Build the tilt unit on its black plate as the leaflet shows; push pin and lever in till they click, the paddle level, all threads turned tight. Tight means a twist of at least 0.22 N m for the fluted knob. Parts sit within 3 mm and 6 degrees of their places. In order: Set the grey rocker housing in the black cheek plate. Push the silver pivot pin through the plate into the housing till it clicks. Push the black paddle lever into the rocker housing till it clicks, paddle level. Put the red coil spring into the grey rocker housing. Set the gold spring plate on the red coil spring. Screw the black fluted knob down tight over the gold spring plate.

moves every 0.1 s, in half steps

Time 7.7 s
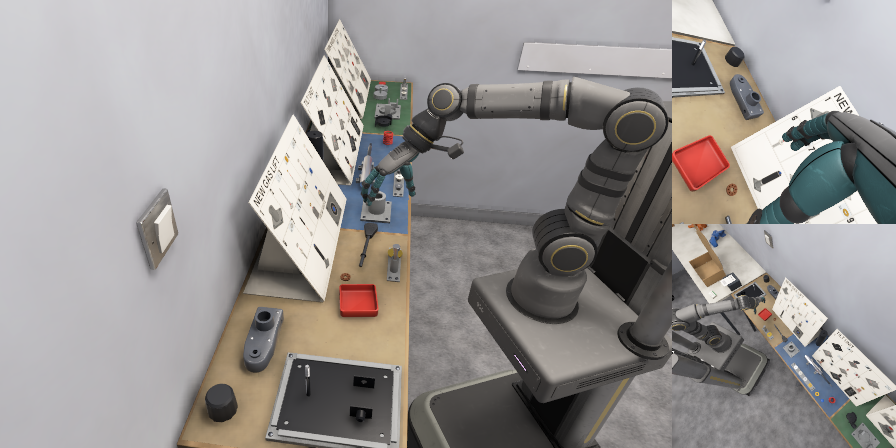C537 R528637455500600500404500471081t513490603i520589604m505590605e622583432

R498500499
hold
Ri501500500
Rm501500500
Ri502500500m502500500
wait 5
B502502495
B505508484
R498500499 B511517467
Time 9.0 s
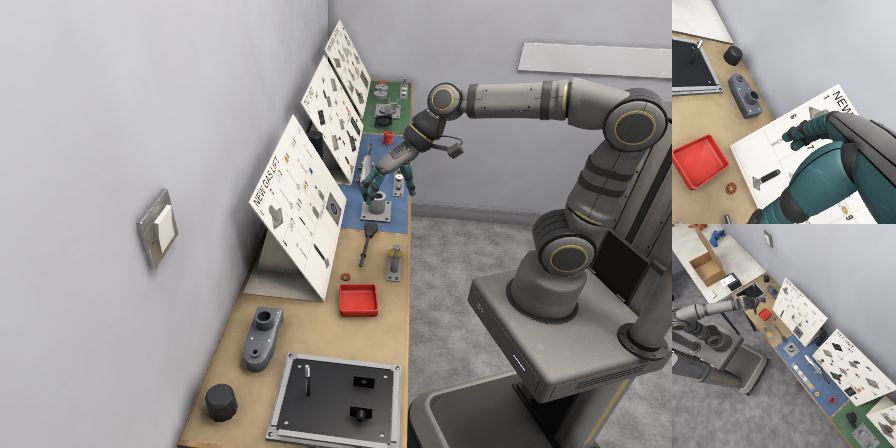C537 R528637456500600500404500473081t513490603i520589604m505590605e622583431

B517525452
B522531440
B524534432
B526536427
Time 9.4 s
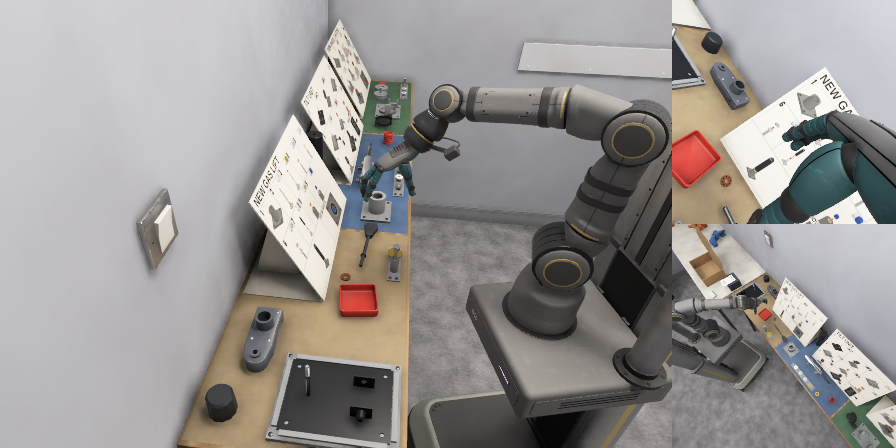C537 R527637458500600500401500489081t513490603i520589604m505590605e616583418

B526535428
B524533433
B520529442
B515523455
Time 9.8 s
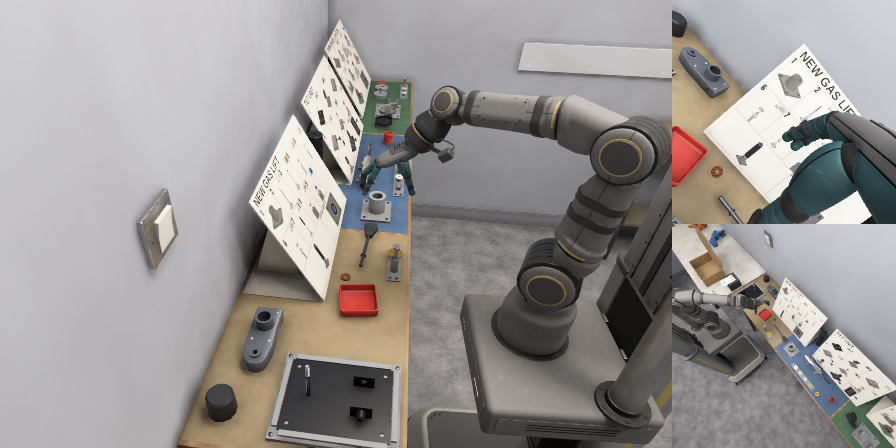C537 R527637460500600500400500509081t513490603i520589604m505590605e607583405

B510515471
B505506487
hold
hold
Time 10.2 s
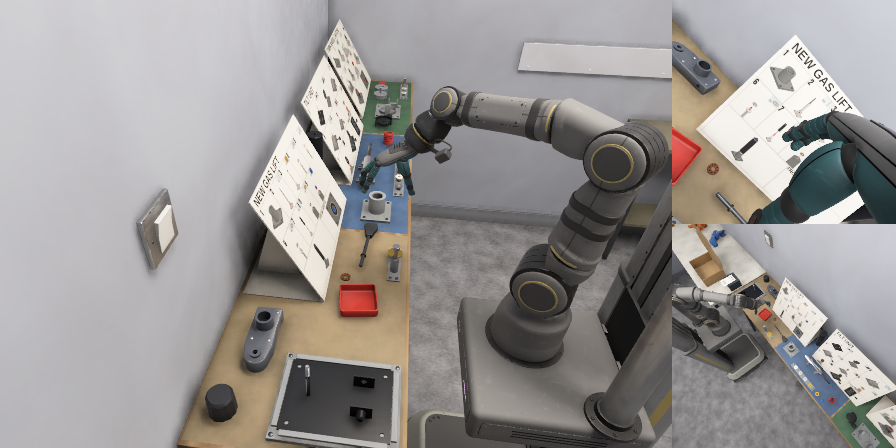C537 R527637462500600500401500514081t513490603i520589604m505590605e604583401

hold
hold
hold
hold
R477512485t500504501i500494501m500495500
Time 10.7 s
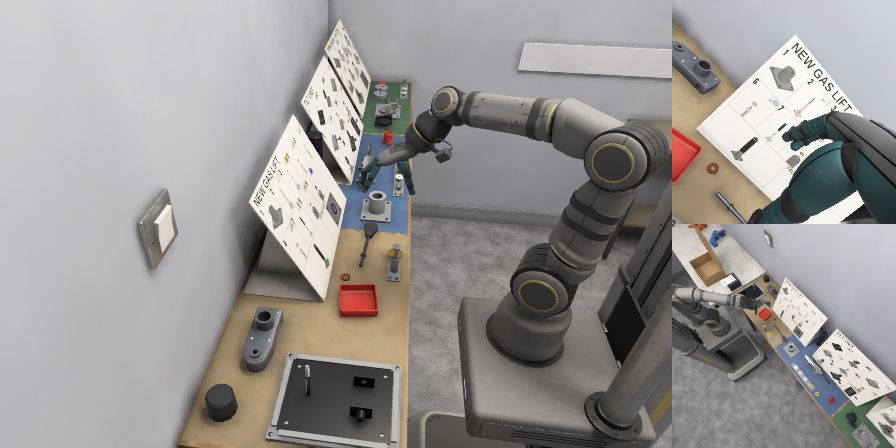C537 R527637462500600500401500514081t513490603i520589604m505590605e604583401

R455526468
R428542448t500504501m500495500
R412548437t500505501m500499500
R404554430t500511502i500496501m500497501
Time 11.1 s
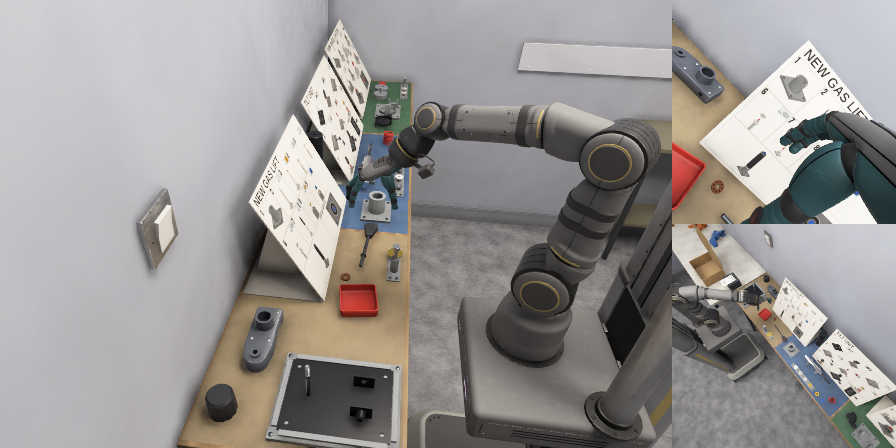C537 R517643454500600500401500514077t513494604i520583605m505584605e601583403

R400554427t500502500i500499500m500499500
R400554427t500506501i500497501m500496500
R400554427t500509501i500495501m500494500
R400554429499502502500t500497499i500502499m500500499
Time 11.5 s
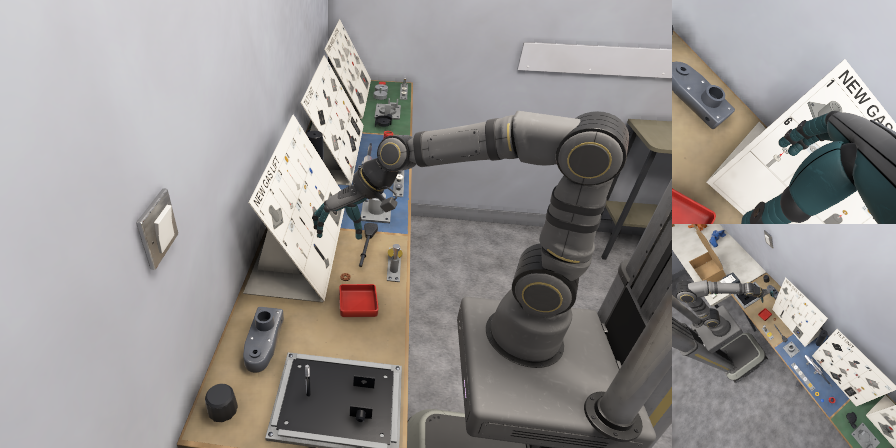C537 R499653441501600500401501514065t513502606i520579606m505581605e592582406

R400554427i500503499m500502500
R400554427
R400554427
R400556427
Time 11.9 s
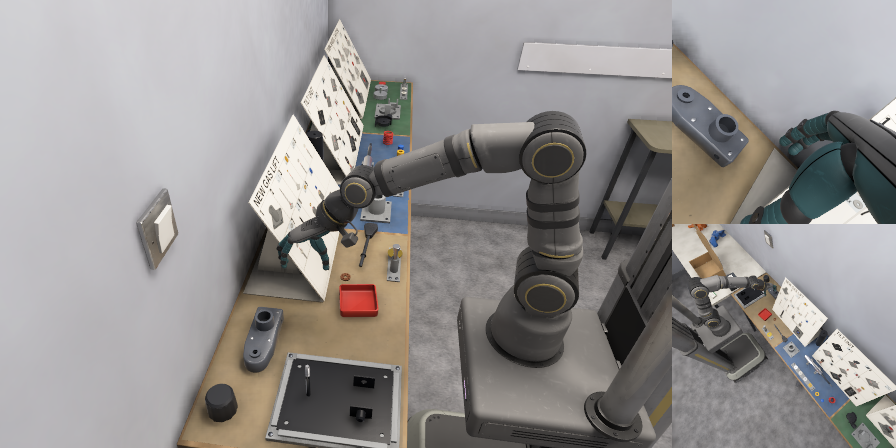C537 R482663428500600500401500515073t513497604i520582605m505583605e578585410

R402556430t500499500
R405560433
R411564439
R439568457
